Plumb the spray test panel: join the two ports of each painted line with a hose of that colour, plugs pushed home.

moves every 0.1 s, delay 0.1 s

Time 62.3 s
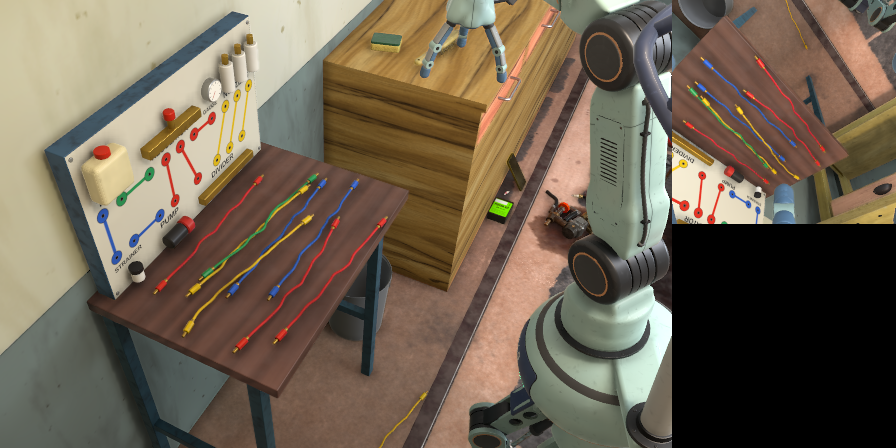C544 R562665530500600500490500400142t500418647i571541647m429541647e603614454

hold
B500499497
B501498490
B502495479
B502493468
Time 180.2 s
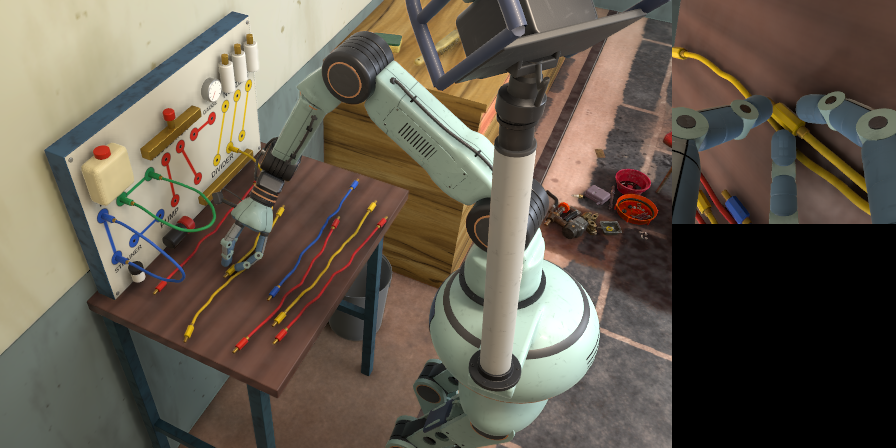C544 R444773497456571444544571555020t500482646i516509647m484508646e512655508

R498506508
R501506506
R502505504
R502503502m501504501
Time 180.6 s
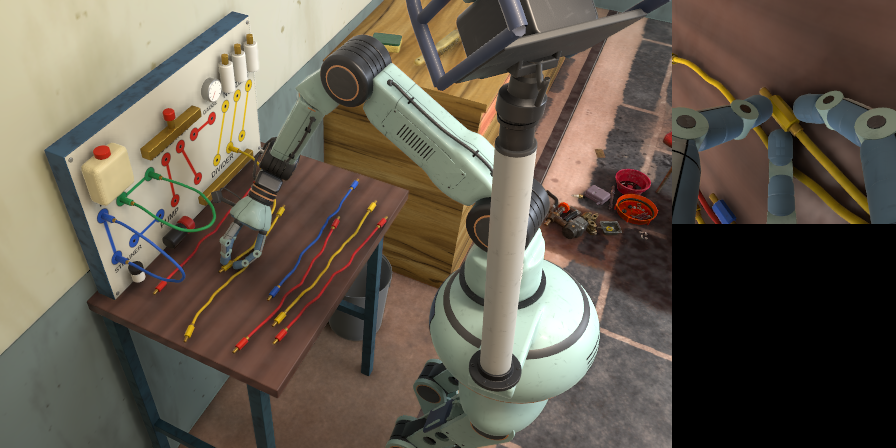C544 R443774500456571444544571555018t500482646i515507646m484505646e511658509

R501502501500499500500
R501502501i500504501m501507501
Rm501508501
Ri501505501
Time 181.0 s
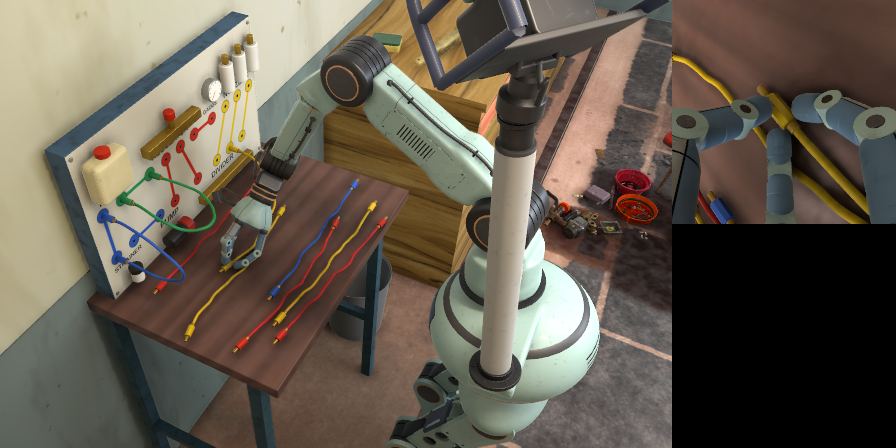C544 R444774500457571444544571555018t500482646i515506646m484505646e511658510

Rm501509501
R500501501i501506502m501510501
R501500501m501510501
R502500503i501506502m501510501
R503501505
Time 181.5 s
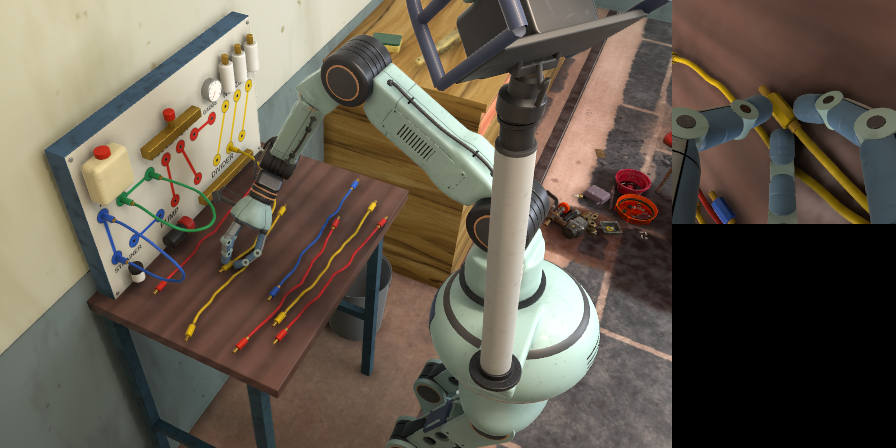C544 R444774500457571444544571555019t500482646i515508647m486508646e511657510

R503503504i501505501
R502504502i501505501m499508501
R501504501
hold
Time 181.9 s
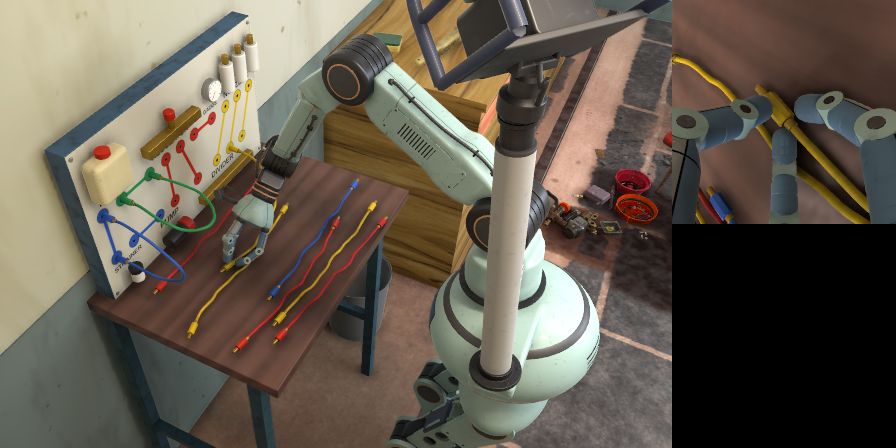C544 R444774501457570444544571555018t500482646i515508646m486508646e512658510

Ri501506501
Rm498509501
Rt500502500i493497500m506497500
Ri490495497m509495497
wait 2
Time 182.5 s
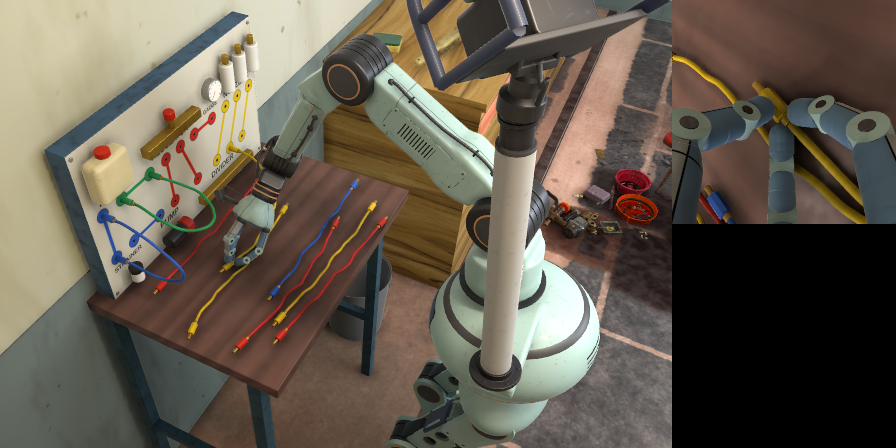C544 R445775501457571444544571555008t500484646i509504645m490503645e512658511

hold
hold
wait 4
R500498500
R500495499
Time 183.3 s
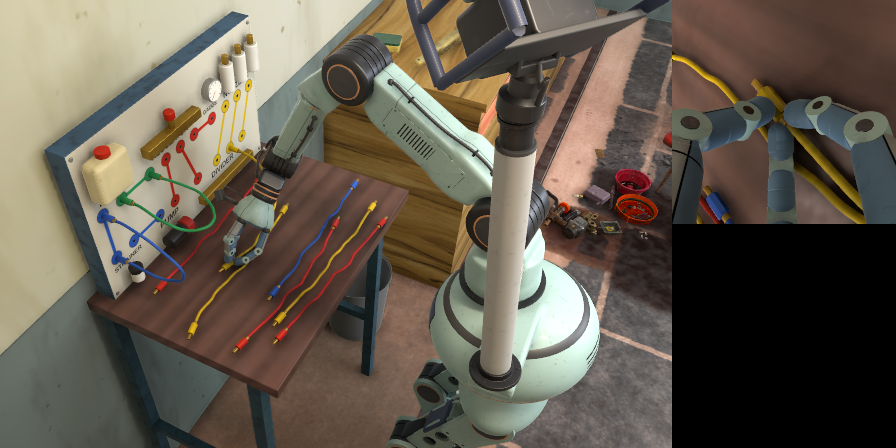C544 R445774501457571444544571556008t500484646i509504645m490503645e512658510

R499490499
R500484502500501500500
R502477511495505499500
R504472521489510498500
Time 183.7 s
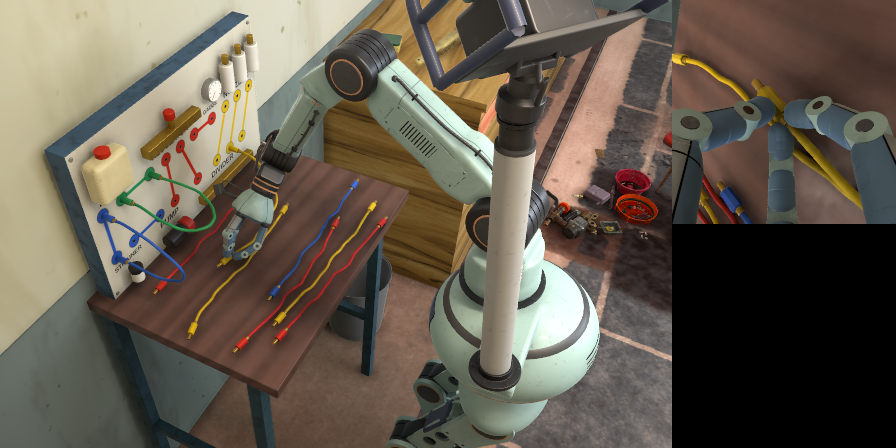C544 R445768503455569443546572552008t500484646i509504645m490503645e514653510

R506470531485515497500
R508469537482518497500
R508469541480520496500
R508470541480520496500
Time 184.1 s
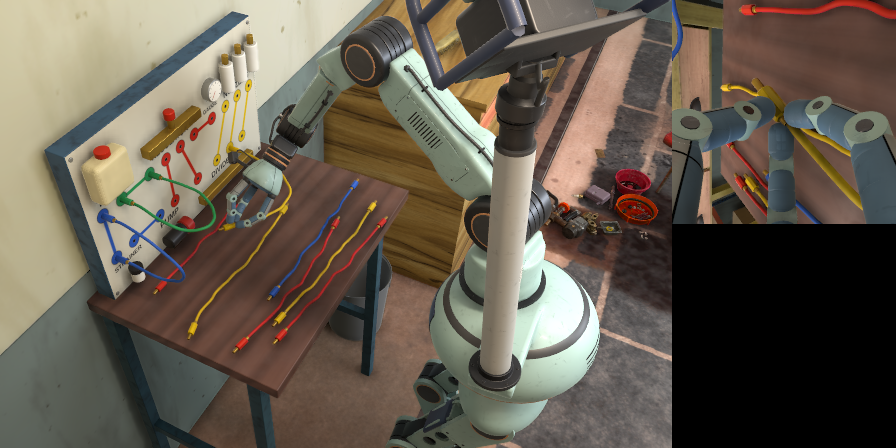C544 R447754518444557440560578519008t500484646i509504645m490503645e522651517

R509471541480519496500
R509472541480519497500
R510474541480519497500
R511475542479520497500
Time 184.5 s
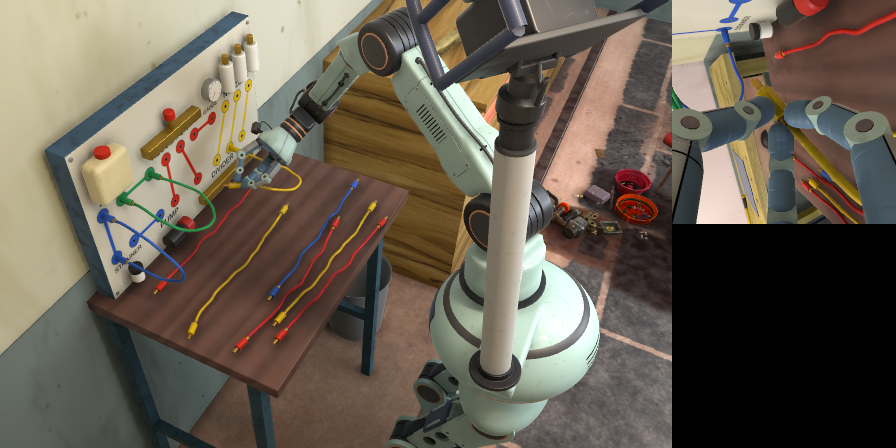C544 R450741536430544444564573477008t500484646i509504645m490503645e530650524

R513477542479519496500
R515480542479519496500
R516482543480519497500
R516484542480519497500
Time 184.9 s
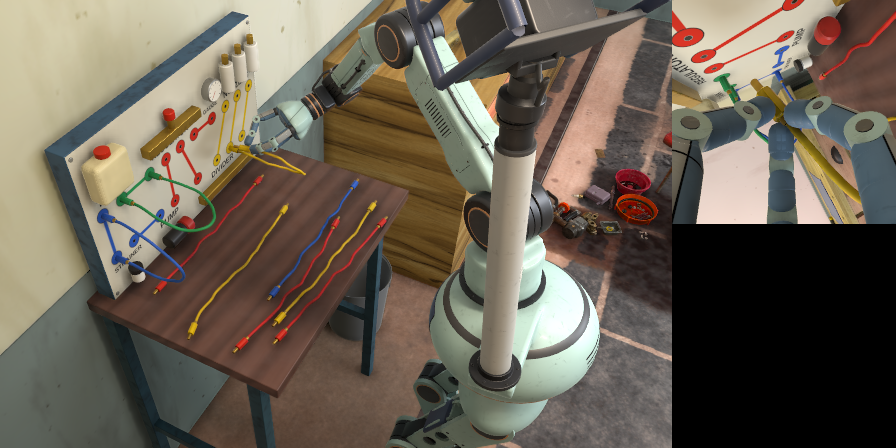C544 R456732555417532454556557439008t500484646i509504645m490503645e537650530

R516484543479519496500
R514485543479519496500
R507487543481518497500
R499489540484515498500
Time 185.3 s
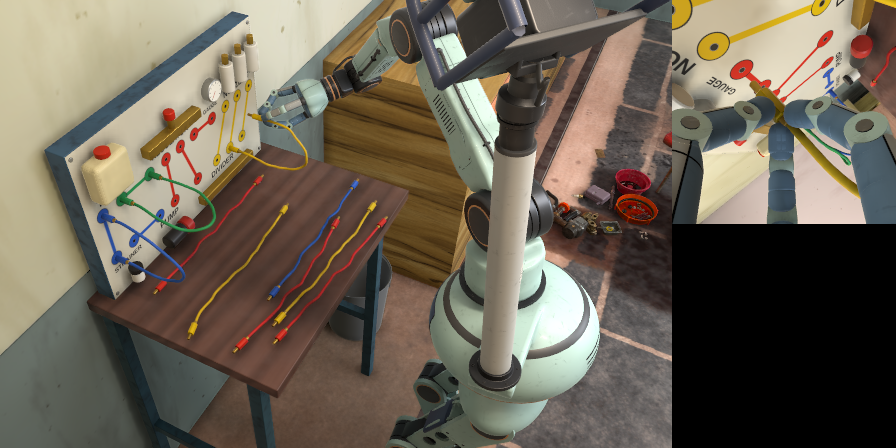C544 R461725574408526470538531413008t500484646i509504645m490503645e543651534

R490493529491509499500
R484498515
R485500507
R491501502
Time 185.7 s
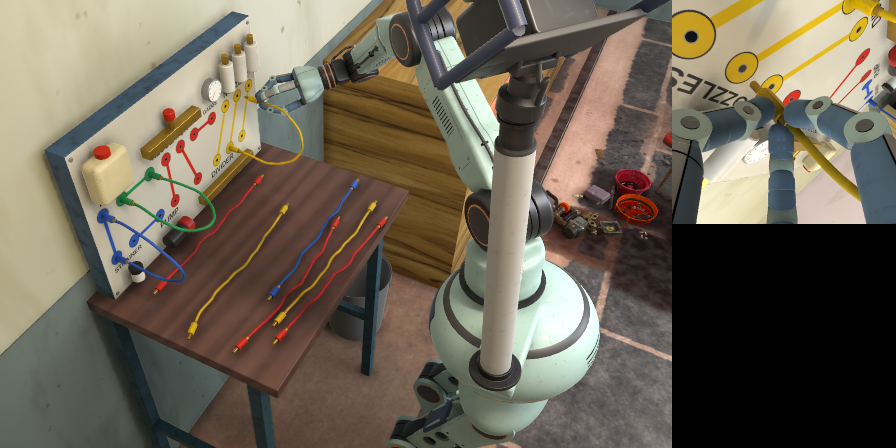C544 R455723583407525474531523408008t500484646i509504645m490503645e542655536

R497500501
hold
R500500500
hold
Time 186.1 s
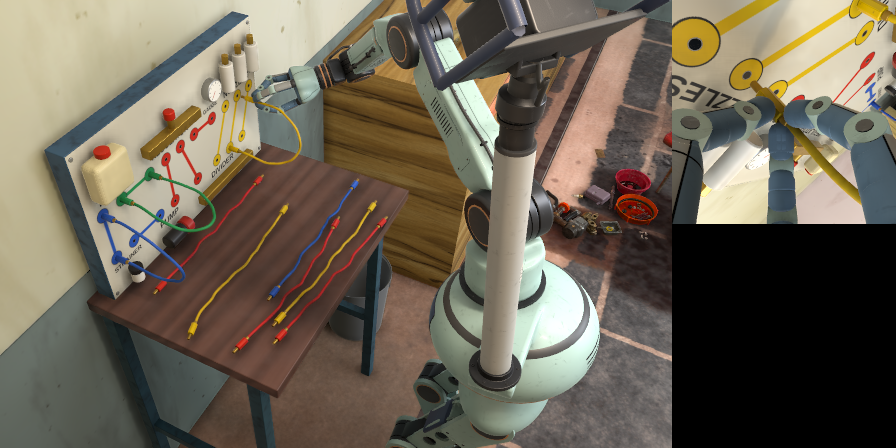C544 R454723583407525475531523408008t500484646i509504645m490503645e541655536

hold
hold
hold
hold
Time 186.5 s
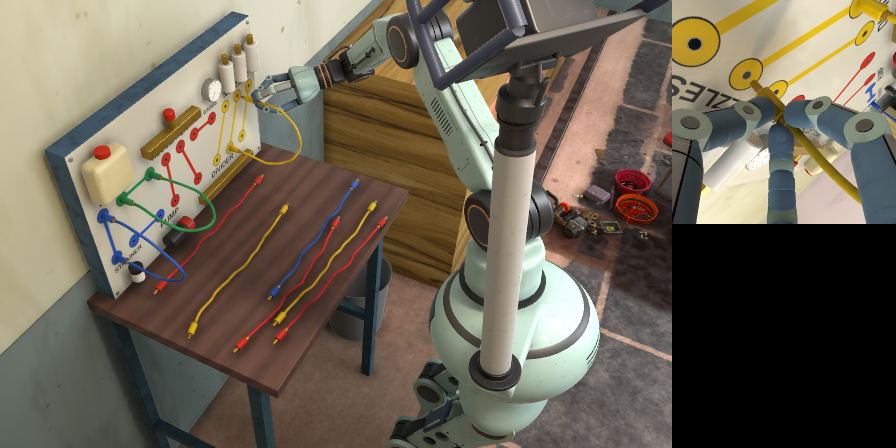C544 R454723583407525475531523408008t500484646i509504645m490503645e541655536

hold
R498500501
R495500501
R494500502
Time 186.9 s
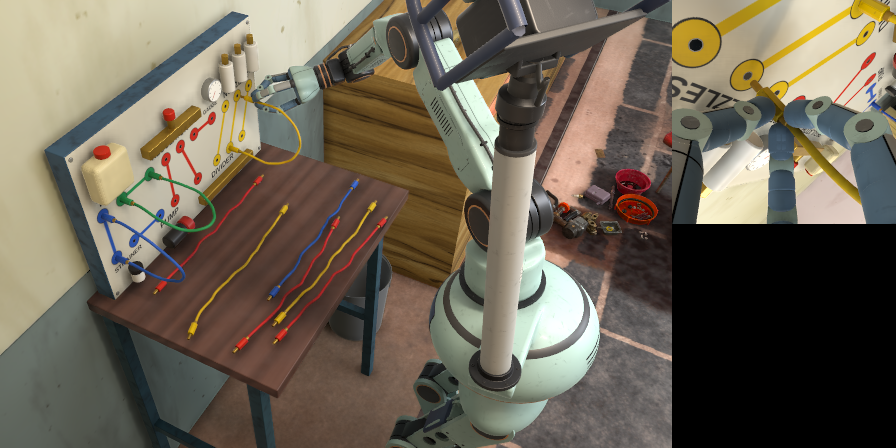C544 R453723584407525475531523408008t500484646i509504645m490503645e541656536

R494500502
R495501502
R495501502
R496500502
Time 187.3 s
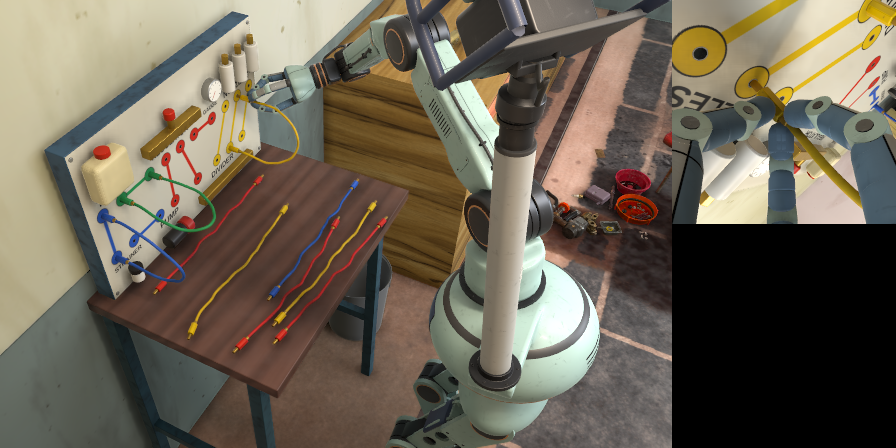C544 R451724584407525475531523408008t500484646i509504645m490503645e540657537

R497500502m505499498
Ri496498498m506497498
Ri494497498
Ri493497497
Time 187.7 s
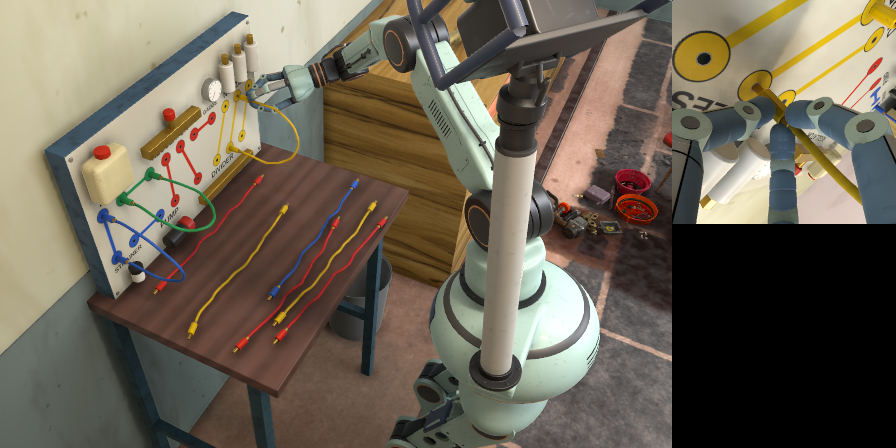C544 R451724585407525475531523408008t500484646i509505645m491504645e540658537

hold
Ri492496496
R497499502
R496499504i491496496
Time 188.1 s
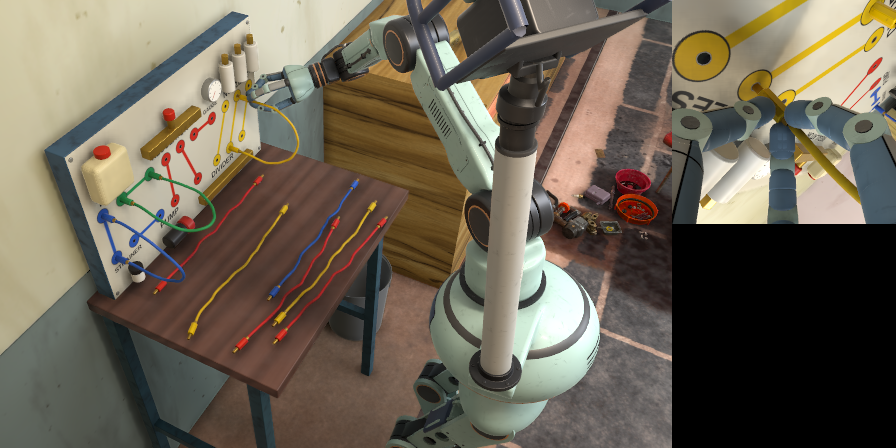C544 R451723585407525475531523408007t500484646i508504645m491504645e540658537

R495499505
R493499506
R493500505
R492500505i492494496
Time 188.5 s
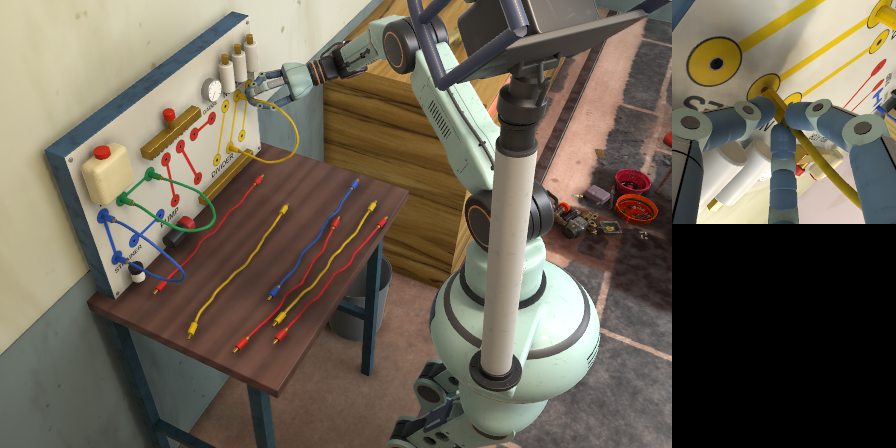C544 R450723587407525474532523408008t500484646i507506646m490505646e539659538

R490500506
R489500506
R489500505
R488501504
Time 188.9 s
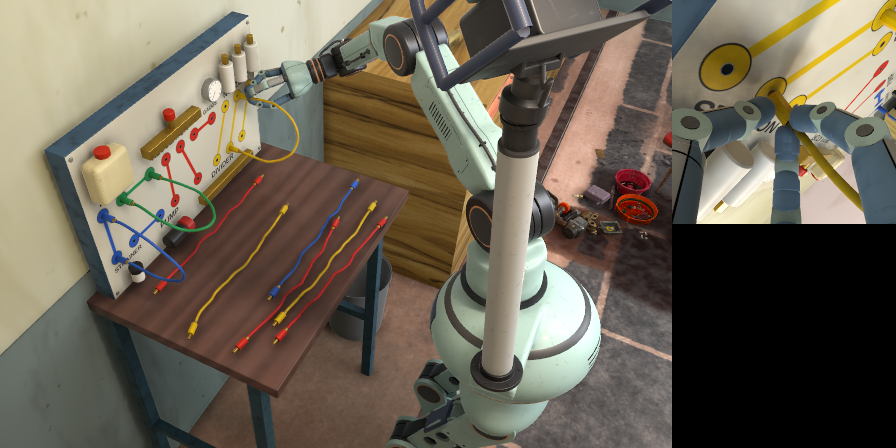C544 R450722588407525474532523408012t500484646i507510646m490509646e539661539

hold
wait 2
R488502502
R487503502
R486503501
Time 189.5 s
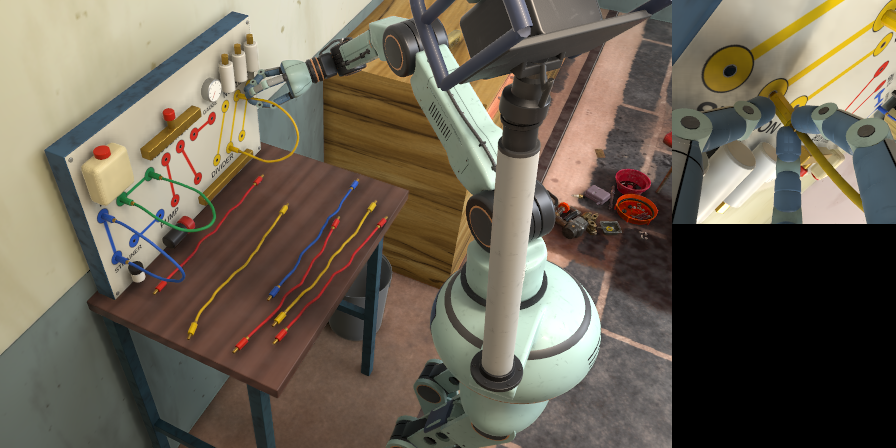C544 R449723588407525474532523408012t500484646i507511646m490510646e539661539

R486503501
hold
hold
hold
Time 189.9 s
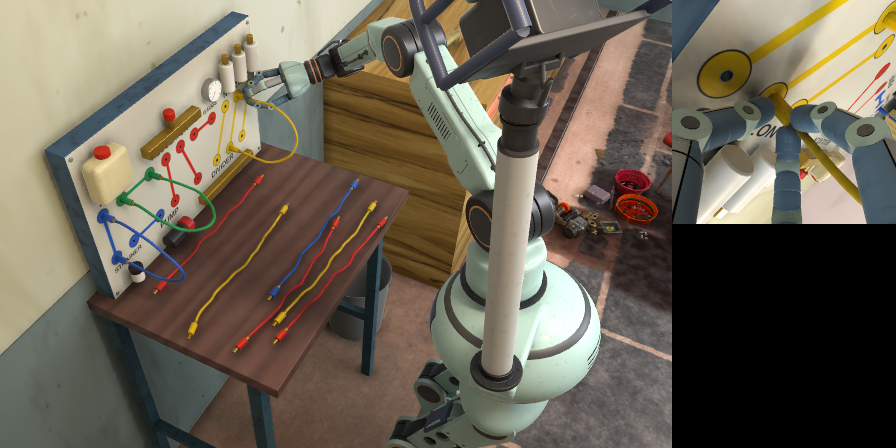C544 R448723588407525474532523408011t500484646i507510646m490509646e539661539

Rt500498500i509501500m493500500
R491501501i510501500m492500500
R494501501i511500501m491499501
R499501499i509499501m493499501
R504500499i503498501m499500501
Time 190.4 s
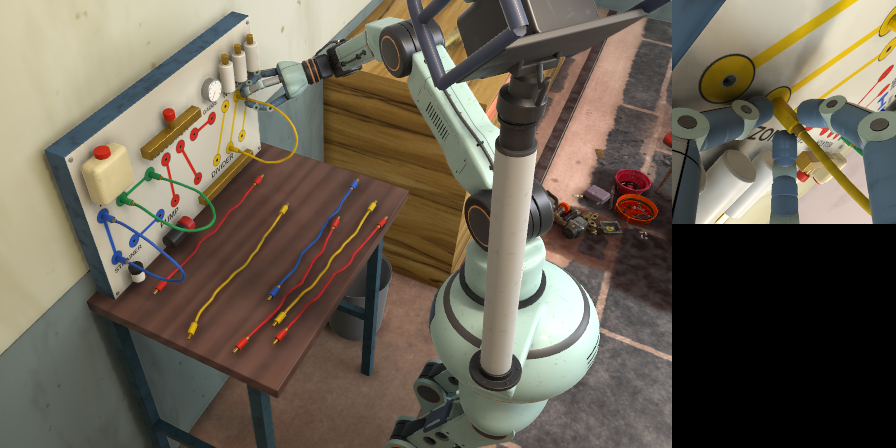C544 R447723588407525474531523408021t500484646i517510646m483509646e538661538

R507499500t500498501i498499500m502500500
R508498501m503500500
R509497502
R511496502
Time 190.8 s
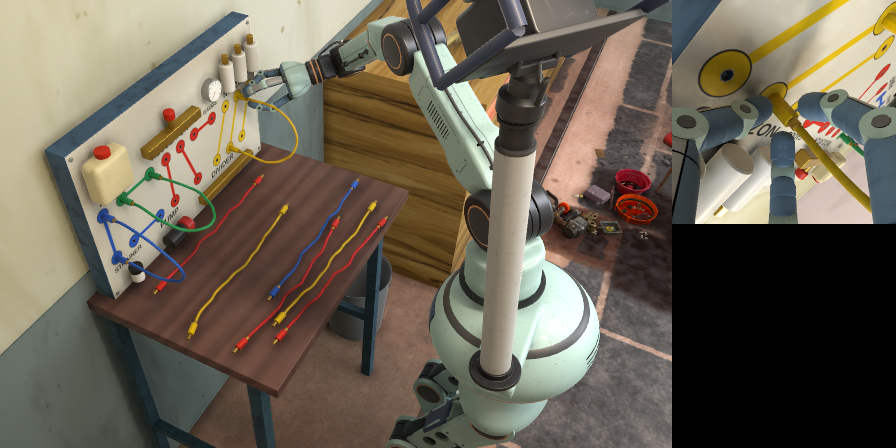C544 R450723588407525475531523408021t500482647i517509646m484509647e540659538

R513496503m501500500
R518496503
R523497503500500499500
R530506502501504495500
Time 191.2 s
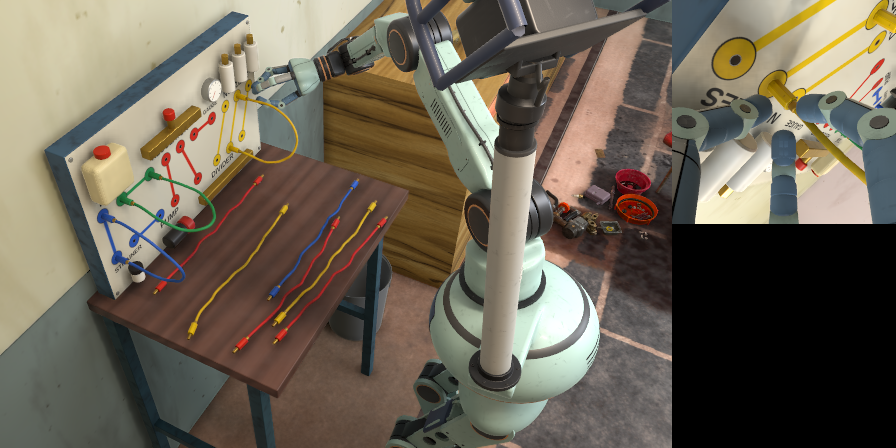C544 R457721590407525475531523408020t500482647i516509646m484509647e544657539

R536518499502508489500
R538530491503512482500
R537538483504515477500
R534541476504516475500
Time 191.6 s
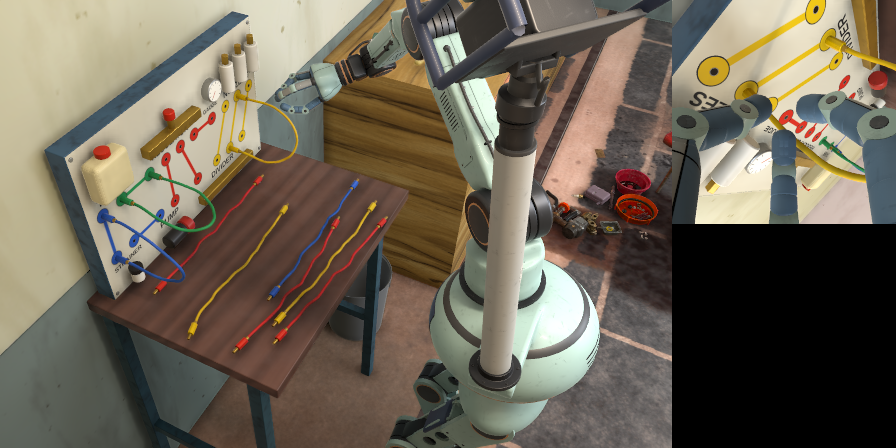C544 R472731588411543489522522405020t500482647i516509646m485509647e549644532

R530542471504517474500
R526540467504517473500
R522536463504517472500
R511527459505517473500
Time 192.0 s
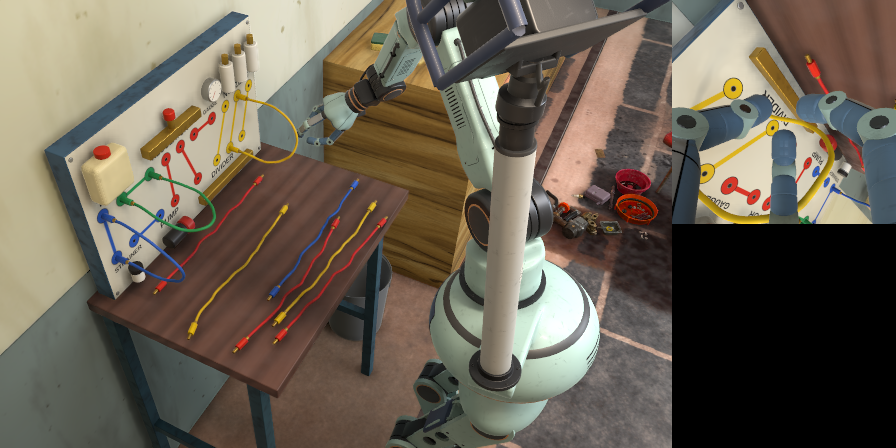C544 R487751574437576516504523403020t500482647i516509646m485509647e547633518

R498519456505518474500
R485511454506518476500
R475505455508517479500
R471502457510516482500
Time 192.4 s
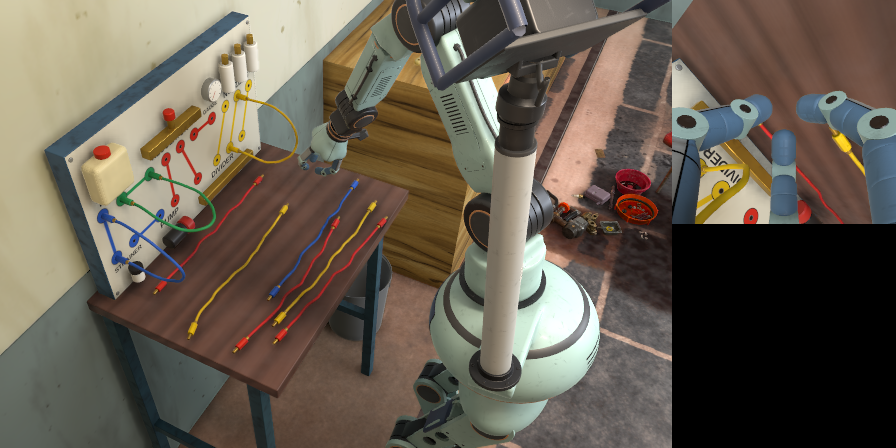C544 R484757556473589537489535407020t500482647i516509646m485509647e537629501

R470501458511516483500
R469500459512516484500
R469500460512516485500
R470504461513516486500
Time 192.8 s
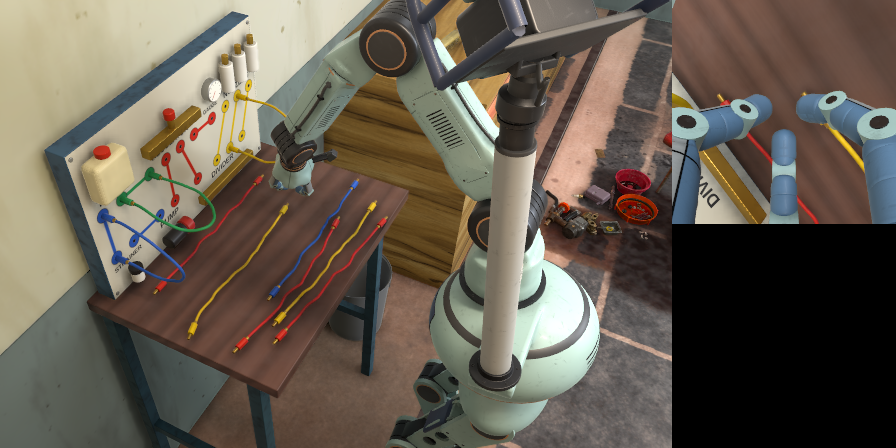C544 R473756541500585553479552417020t500482647i516509646m485509647e520636489

R473509464513515487500
R484517480508510492500
R496522498503504497500
R503518506
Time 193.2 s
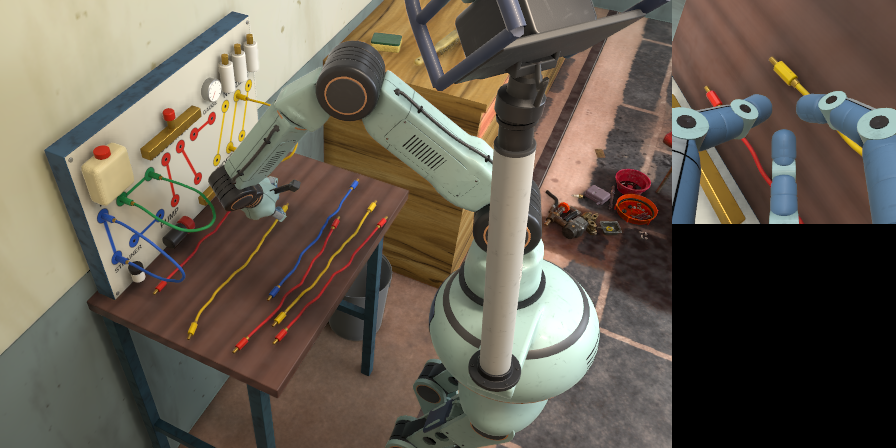C544 R465761529523574563474567430020t500482647i516509646m485509647e506649483

R503510505
R501505502
hold
hold
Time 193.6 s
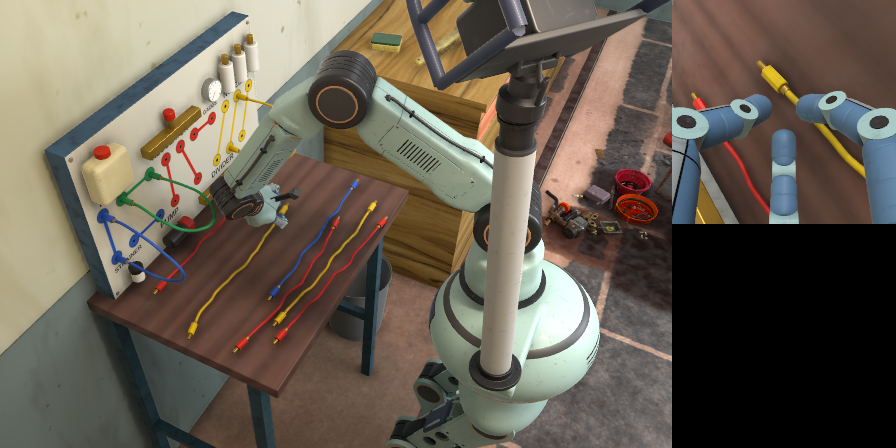C544 R466766531523574563475567430020t500482647i516509646m485509647e505651484

hold
R501502503
R502505506501500500500
R503509510502500499500
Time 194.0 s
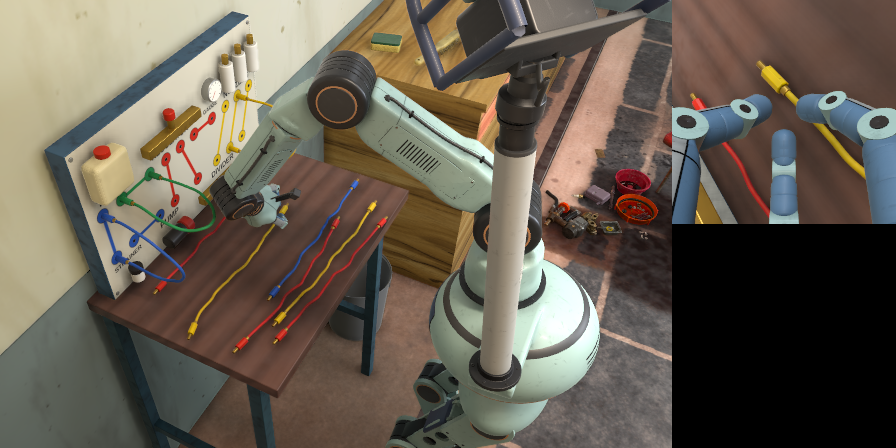C544 R466767532523574563474567431020t500482647i516509646m485509647e504652484

R504511513503500499500
R504513514503500499500
R504513513502500499500
R503512509
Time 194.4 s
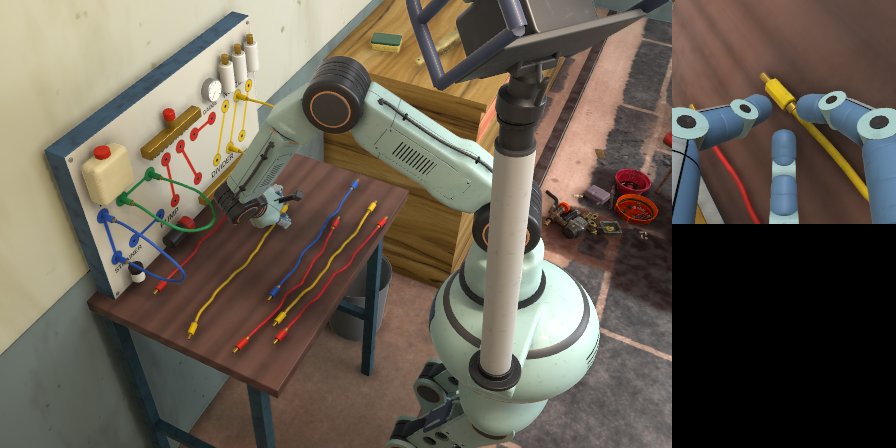C544 R468772538524571566475570433020t500482647i516509646m485509647e502656487

R502509505501500500500
R501507502
R501505501
hold
